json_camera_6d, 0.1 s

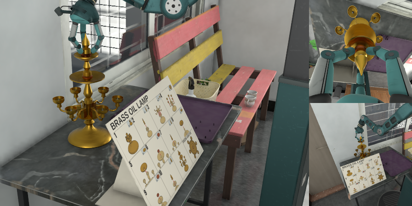R -233 -186 1348, -2 91 41, 66 -29 69, 31, tips 0 -24 151, 21 12 151, -21 12 152. Base. Camera 718, 3 -92 -40
{"arm": {"position": [-0.233, -0.186, 1.348], "rotation": [-0.748, -0.291, 0.597, 0.663, -0.294, 0.688], "gripper": 0.031, "thumb": [0.000, -0.024, 0.151], "index": [0.021, 0.012, 0.151], "middle": [-0.021, 0.012, 0.152]}, "base": [0.000, 0.000, 0.000]}

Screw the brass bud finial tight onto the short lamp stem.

{"arm": {"position": [-0.234, -0.187, 1.349], "rotation": [-0.979, -0.110, 0.175, 0.204, -0.397, 0.895], "gripper": 0.034, "thumb": [0.000, -0.026, 0.152], "index": [0.022, 0.013, 0.152], "middle": [-0.022, 0.012, 0.152]}, "base": [0.000, 0.000, -0.001]}
